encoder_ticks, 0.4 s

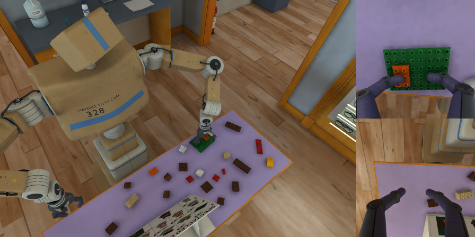R joints 111 53 -126 124 -67 -1 67, 311 -341 862, 0 0 -100, 0 100 0, 43, tips 0 -30 146, 0 30 147. L joints 73 58 -106 99 -61 -15 -134, 318 395 729, 0 2 -100, 13 -99 -2, 44, tips 0 30 129, 0 -31 125. Torso joints 485. Base. Camera 771 -146 1861, -47 37 -80, 60 80 2
3308,2648,618,3454,1288,2035,2810,43,0,-30,146,0,30,147,2879,2706,846,3179,1356,1872,529,44,0,30,129,0,-31,125,485,0,0,2048

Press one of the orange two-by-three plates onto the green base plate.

3310,2645,619,3452,1286,2039,2811,44,0,-30,146,0,30,147,2869,2707,845,3168,1375,1884,512,46,0,31,130,0,-30,135,483,0,0,2048
